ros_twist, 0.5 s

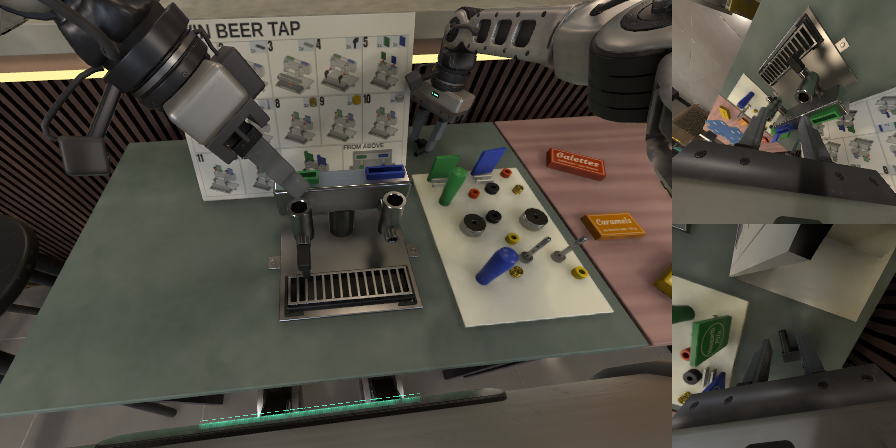R 593 -255 37, -9 15 -99, 86 52 0, 35. L 324 26 222, -2 -51 -86, 84 46 -29, 43. Base. Head -6 55. Camera 112 -7 428, 57 -6 -82, -10 -99 0

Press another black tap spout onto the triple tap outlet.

right_twist: {linear: {x: 0.000, y: 0.000, z: 0.000}, angular: {x: 0.00, y: 0.00, z: 0.00}}
right_gripper: {position: 0.035}
left_twist: {linear: {x: 0.027, y: 0.006, z: 0.046}, angular: {x: -0.31, y: 0.86, z: 1.16}}
left_gripper: {position: 0.043}
cmd_vel: {linear: {x: 0.000, y: 0.000}, angular: {z: 0.000}}
head: {pan: 0.00, tilt: 0.00}
